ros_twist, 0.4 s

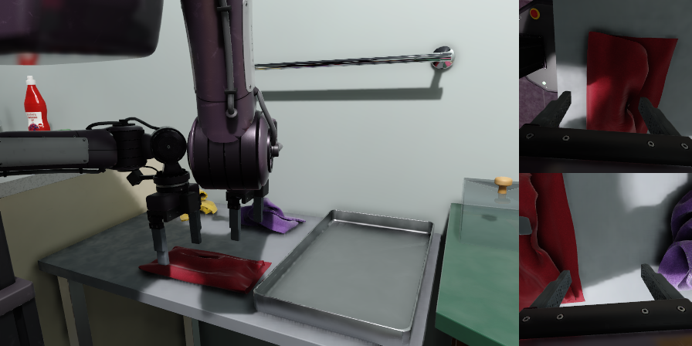R 456 -33 776, 1 5 -100, 100 2 1, 100. L 306 39 776, -3 -5 -100, 100 1 -3, 97. Base. Camera -257 -432 1104, 86 44 -25, 44 -90 -4

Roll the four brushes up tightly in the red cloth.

right_twist: {linear: {x: -0.041, y: -0.040, z: 0.009}, angular: {x: -0.08, y: 0.06, z: 0.00}}
right_gripper: {position: 0.039}
left_twist: {linear: {x: 0.057, y: 0.052, z: 0.006}, angular: {x: 0.08, y: 0.04, z: 0.00}}
left_gripper: {position: 0.036}
cmd_vel: {linear: {x: 0.000, y: 0.000}, angular: {z: 0.000}}
